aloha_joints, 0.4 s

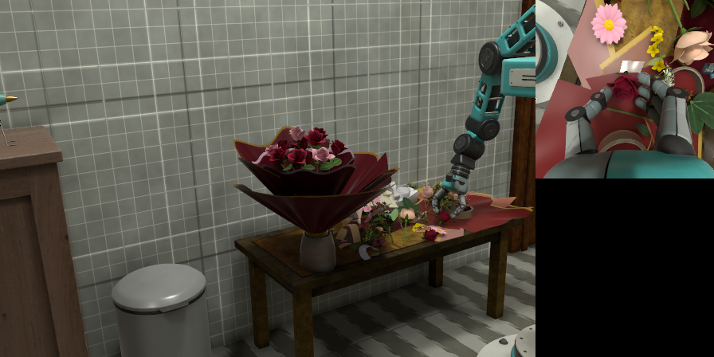R joints 16 112 57 -28 19 -35, 436 24 41, -5 47 -88, 90 41 17, 34, tips 0 -24 122, 19 23 123, 0 24 123, -19 20 122. Camera -714 1235 604, 86 -43 -25, -46 -89 -6
[0.273, 1.962, 1.002, -0.482, 0.335, -0.619, 0.32, 0.000, -0.024, 0.122, 0.019, 0.023, 0.123, 0.000, 0.024, 0.123, -0.019, 0.020, 0.122]

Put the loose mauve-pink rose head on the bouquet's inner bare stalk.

[0.270, 1.849, 1.156, -0.474, 0.299, -0.645, 0.17, 0.000, -0.020, 0.120, 0.019, 0.020, 0.123, 0.000, 0.018, 0.122, -0.019, 0.020, 0.122]
